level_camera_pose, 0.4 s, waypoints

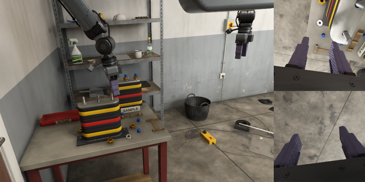R 580 225 1074, 0 100 0, 71 0 71, 76. L -116 302 808, 9 100 3, -29 0 96, 41. Base. Camera 573, -2 36 93, 100 5 0
R645556518500600500571500571076 L471575452509600503471500596041 B500500500

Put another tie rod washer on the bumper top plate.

R645556518500600501570500571076 L486589450508599515413500549041
